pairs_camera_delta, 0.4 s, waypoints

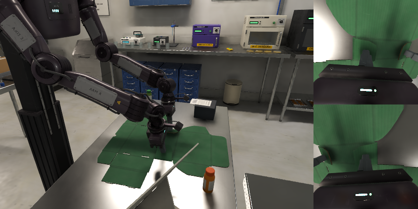R 26 187 817, 19 79 58, -23 61 -75, 0. L 67 115 968, 8 98 16, -23 18 -96, 0. Base. Camera 544, -1 -91 -42

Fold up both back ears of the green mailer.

R: position x=-18 y=-62 z=-32 rotation rx=-6.7 ry=-1.0 rz=+2.3 | L: position x=-13 y=-68 z=-17 rotation rx=+7.3 ry=+0.7 rz=-0.6 | base forward=+0 left=+0 turn_left=+0.0
